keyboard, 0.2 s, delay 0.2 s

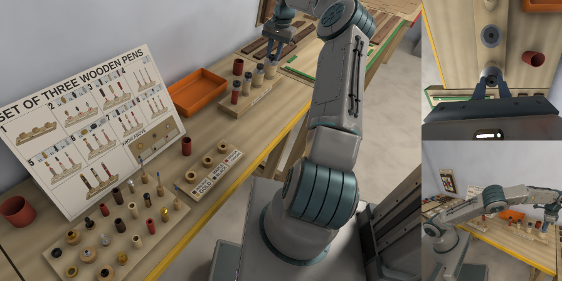R 269 514 941, 0 100 0, -82 0 57, 25. Base. Camera 1495, 4 73 68, 100 -5 0

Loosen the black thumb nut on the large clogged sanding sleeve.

> q3 z15
